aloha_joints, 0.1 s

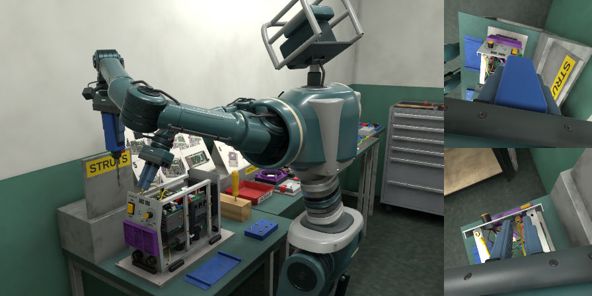R joints 86 -20 -89 56 -89 56 -8, 437 301 1071, 6 56 -83, 99 -12 0, 17. L joints 122 60 -101 86 -75 107 -62, 461 372 1236, 0 -1 -100, 100 2 0, 43. Torso joints 489. Base. Camera -421 1026 1480, 59 -77 -26, -80 -60 -2
[2.123, 1.042, -1.768, 1.506, -1.301, 1.869, -1.076, 0.39, 1.508, -0.357, -1.561, 0.973, -1.551, 0.971, -0.144, 0.15, 0.489, 0.000, 0.000, 0.000]

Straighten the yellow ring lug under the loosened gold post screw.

[2.125, 1.041, -1.768, 1.505, -1.301, 1.871, -1.076, 0.30, 1.523, -0.368, -1.568, 0.967, -1.553, 0.994, -0.124, 0.15, 0.489, 0.000, 0.000, 0.000]
